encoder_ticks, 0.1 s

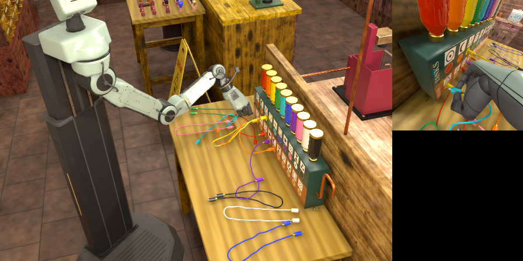R joints -81 37 69 -35 -93 107, 315 662 90, 6 39 -92, 91 -40 -11, 2, tips 22 40 128, 25 68 131, 8 54 76, -13 52 67. Torso joints 618. Base. Camera 1251 -811 1331, -52 60 -61, 78 62 -6
1131,2468,2833,1645,987,3268,2,22,40,128,25,68,131,8,54,76,-13,52,67,618,0,0,2048

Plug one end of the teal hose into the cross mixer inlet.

1163,2466,2793,1637,988,3342,0,25,62,117,29,47,118,8,54,76,-13,52,67,618,0,0,2048
